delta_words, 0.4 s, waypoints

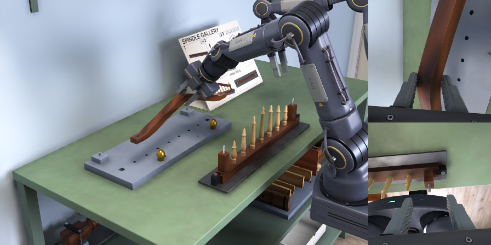R 330 520 1560, 28 94 -21, 60 0 80, 50. L -4 555 1415, -55 73 40, 58 68 -45, 35. Base. Camera 725, 0 42 91, 100 1 0

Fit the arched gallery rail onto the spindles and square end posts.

R right 0 tipaway 0 L right 146 up 20 near 28 tipaway 0 close 35 B500500500
